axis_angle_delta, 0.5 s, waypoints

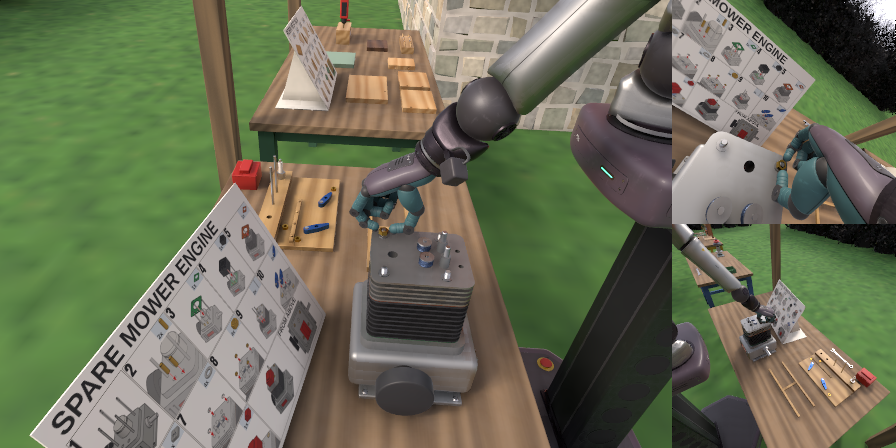R 477 136 215, -2 -1 -100, 98 -22 -2, 6, tips 17 32 106, 18 62 108, 7 43 73, -10 40 65, -22 40 57. Base. Camera 527 688 628, 4 -81 -59, -100 -6 3

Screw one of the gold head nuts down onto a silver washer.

position: 0.5 0.4 0.3; rotation: 0.02 -0.02 1.00 57.6; gripper: 0.6; thumb: 0.0 0.0 0.0; index: 0.0 0.0 0.0; middle: 0.0 0.0 0.1; ring: 0.0 0.0 0.2; little: 0.1 -0.1 0.2
base: 0.0 0.0 0.0
